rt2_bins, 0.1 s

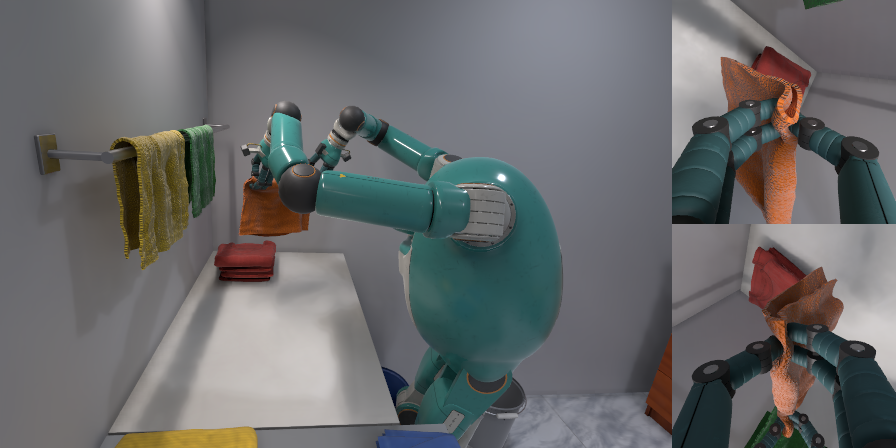R 457 -169 1145, 53 -16 -83, -61 61 -51, 0, tips 0 -7 143, 12 8 145, -12 9 146. L 585 -46 1148, 48 -33 -81, 56 -60 57, 0, tips 0 9 143, 12 -9 146, -12 -8 145. Base. Camera 170 946 1356, 16 -94 -29, -98 -19 6

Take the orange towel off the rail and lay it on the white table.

0 127 133 118 129 129 119 255 128 128 128 128 128 128 128 128 128 130 128 117 132 129 121 255 128 128 128 128 128 128 128 128 128 128 128 128
